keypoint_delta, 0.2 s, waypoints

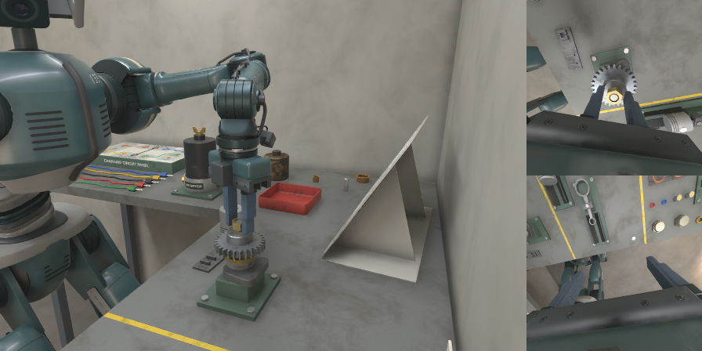R -299 58 268, 0 100 0, -38 0 -93, 110. L -42 264 584, -1 100 0, 66 1 -75, 35. Base. Camera 406, 0 29 96, 100 1 0

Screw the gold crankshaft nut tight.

L500500500477499525521500475 B500500500
